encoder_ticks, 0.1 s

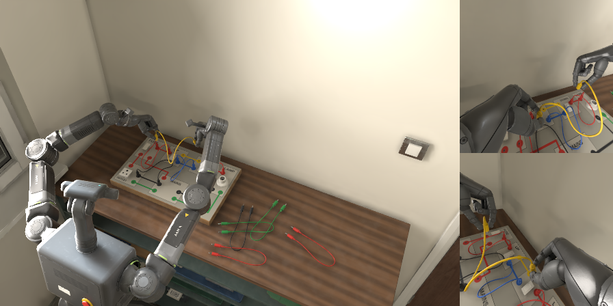R joints 117 5 -82 22 113 -78 -8, 698 -41 1049, -21 27 -94, 83 56 -2, 1, tips 12 35 124, 16 58 126, 7 45 65, -10 42 58, -22 41 53. L joints 117 43 -86 80 102 -57 49, 644 134 1053, -4 -61 -79, -100 4 1, 2, tips 15 -35 124, 16 -59 125, 6 -45 65, -10 -43 58, -22 -41 52. Torso joints 169. Base. Camera -383 -727 2364, 61 30 -74, 45 -89 2
3383,2106,1113,2300,3336,1166,1961,1,12,35,124,16,58,126,7,45,65,-10,42,58,-22,41,53,3378,2536,1070,2953,3212,1402,2601,2,15,-35,124,16,-59,125,6,-45,65,-10,-43,58,-22,-41,52,169,0,0,2048

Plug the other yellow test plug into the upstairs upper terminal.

3339,2116,1127,2308,3337,1232,2048,0,14,44,122,17,49,124,7,45,65,-10,42,57,-21,41,52,3348,2520,1082,2896,3222,1412,2546,0,16,-42,122,17,-53,123,6,-45,64,-10,-43,57,-21,-41,53,169,0,0,2048
